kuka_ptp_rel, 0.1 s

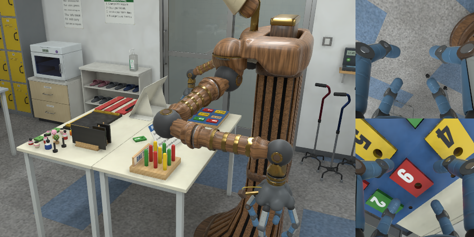R joints 71 86 -120 71 97 -60 1, 623 -696 828, 0 -1 -100, 100 -2 0, 107, tips 0 -63 179, 58 0 179, 0 63 179, -58 0 179. L joints 71 80 92 105 -79 -91 -10, -226 737 996, 0 0 -100, 97 -23 0, 80, tips 0 49 179, 49 0 179, 0 -50 179, -50 0 179. Torso joints 385. Base. Camera -312 1719 1755, 37 -85 -37, -92 -40 1

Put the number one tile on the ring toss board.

R: PTP_REL {A1 -1.18, A2 -0.07, A3 0.32, A4 0.73, A5 -0.66, A6 -0.21, A7 3.31}
R: GRIP(104.5)
R: SET_middle({middle_x -0.3, middle_y -1.8, middle_z -0.1})
L: GRIP(79.5)
